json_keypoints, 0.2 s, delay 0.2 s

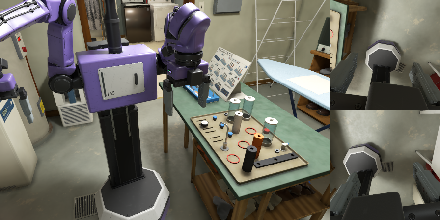R 418 -384 415, 0 0 -100, 0 -100 0, 94. L 576 66 437, 0 0 -100, 0 -100 0, 94. Base. Camera 1027 -201 736, -78 35 -51, 42 91 -1
{"right": {"points": [418.3, -383.9, 535.4, 418.5, -326.7, 415.5, 418.5, -440.7, 415.3]}, "left": {"points": [576.2, 65.3, 556.7, 576.3, 8.6, 436.5, 576.4, 122.6, 436.8]}, "base": [0.0, 0.0, 0.000]}

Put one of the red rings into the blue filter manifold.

{"right": {"points": [419.9, -382.2, 535.2, 419.9, -325.2, 415.2, 419.9, -439.2, 415.2]}, "left": {"points": [577.0, 67.7, 556.5, 577.0, 10.6, 436.5, 577.0, 124.6, 436.5]}, "base": [26.7, 2.8, 0.214]}
